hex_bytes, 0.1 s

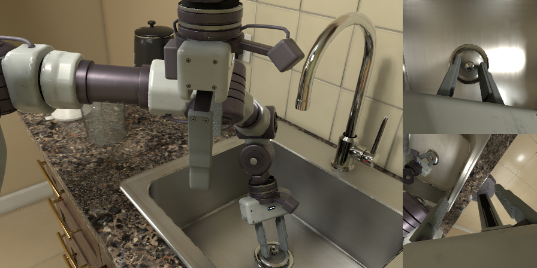R 9 232 363, 0 100 0, -15 0 -99, 104. L 171 641 567, 20 89 -40, -94 6 -34, 37. Camera 1397, 0 50 86, 100 0 0

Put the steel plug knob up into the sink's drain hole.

80080080080080080000082A7EB78C8087F282484E
